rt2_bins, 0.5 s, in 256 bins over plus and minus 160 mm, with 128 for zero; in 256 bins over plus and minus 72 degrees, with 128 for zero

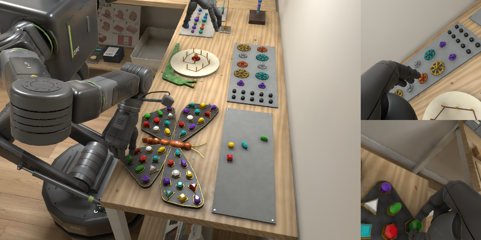R 333 -287 816, 0 0 -100, -25 -97 0, 6, tips 15 31 125, 16 60 126, 7 44 66, -9 41 59, -22 41 53. L 448 231 961, 0 0 -100, -100 0 0, 96, tips 15 12 123, 21 -106 124, 4 -106 125, -13 -107 122, -28 -104 102. Base. Camera 583 -776 1467, -15 71 -69, 98 20 0

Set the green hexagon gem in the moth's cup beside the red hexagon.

0 128 128 127 128 128 128 255 128 128 128 128 128 128 128 128 128 128 128 128 128 128 128 128 128 128 128 128 128 0 128 128 128 128 128 128 128 128 128 128 128 128 128 128 128 128 128 128
